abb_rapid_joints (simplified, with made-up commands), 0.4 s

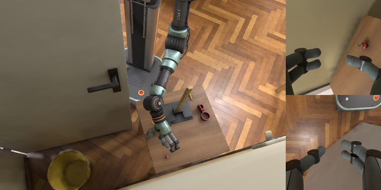R joints -16 0 110 0 -94 -90, 329 -238 48, 0 0 -100, 0 100 0, 29, tips 0 -24 146, 12 22 147, -12 22 147. L joints 6 9 80 -44 -53 78, 581 448 128, 56 64 -52, -21 -50 -84, 42, tips 0 30 129, 12 -29 130, -12 -29 130. Torso joints 780. Base. Camera 769 366 1141, -35 -13 -93, -40 92 2
T_ROB_R: MoveAbsJ [-15.9,-0.1,109.5,-0.1,-93.6,-90.0], v10, fine, tool0;
T_ROB_R: g_MoveTo 29.4;
T_ROB_R: Set_thumb [0.0,-24.1,145.5];
T_ROB_R: Set_index [11.5,22.4,146.7];
T_ROB_R: Set_middle [-11.5,22.4,146.7];
T_ROB_L: MoveAbsJ [6.4,8.5,80.3,-44.0,-52.7,77.5], v10, fine, tool0;
T_ROB_L: g_MoveTo 42.3;
T_ROB_L: Set_thumb [0.0,30.3,129.4];
T_ROB_L: Set_index [11.5,-28.9,130.5];
T_ROB_L: Set_middle [-11.5,-29.4,130.5];
Set_torso [780.4];
Set_base [0.0,0.0,0.0];

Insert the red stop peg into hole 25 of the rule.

T_ROB_R: Set_thumb [0.0,-23.9,145.7];
T_ROB_R: Set_index [11.5,22.8,146.8];
T_ROB_R: Set_middle [-11.5,22.8,146.8];
T_ROB_L: MoveAbsJ [12.4,8.3,73.6,-36.8,-58.3,93.2], v80, fine, tool0;
T_ROB_L: g_MoveTo 42.6;
T_ROB_L: Set_thumb [0.0,30.7,129.1];
T_ROB_L: Set_index [11.5,-28.2,130.9];
T_ROB_L: Set_middle [-11.5,-29.6,130.3];
Set_base [0.0,0.1,0.0];
